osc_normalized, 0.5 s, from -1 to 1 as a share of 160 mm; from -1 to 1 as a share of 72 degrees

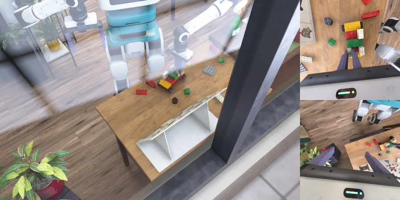R 377 -228 372, 0 0 -100, 0 100 0, 128. L 354 212 85, 0 0 -100, -78 -63 0, 15. Base. Camera 1348 -74 1215, -59 6 -81, 17 98 -5

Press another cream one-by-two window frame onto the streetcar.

[0.000, 0.000, 0.000, 0.000, 0.000, 0.000, -1.00, 0.006, 0.004, -0.046, 0.000, 0.000, 0.000, 0.88, 0.000, 0.000, 0.000]
